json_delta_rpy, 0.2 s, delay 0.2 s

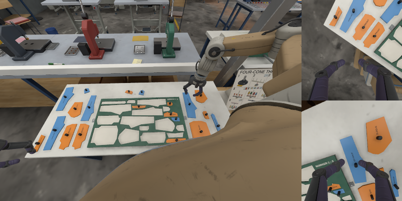R 318 -462 72, 0 1 -100, -73 -68 -1, 34, tips 0 -26 146, 0 25 146. L 330 363 184, 0 0 -100, 19 -98 0, 33, tips 0 25 146, 0 -25 147. Base. Head -28 56. Camera 80 -34 604, 49 -26 -83, -47 -88 0

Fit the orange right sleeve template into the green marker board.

{"right": {"position": {"x": -7.6, "y": -36.2, "z": -6.5}, "rotation": {"roll": 0.2, "pitch": 0.2, "yaw": -3.0}}, "left": {"position": {"x": 0.1, "y": -0.3, "z": 0.1}}}
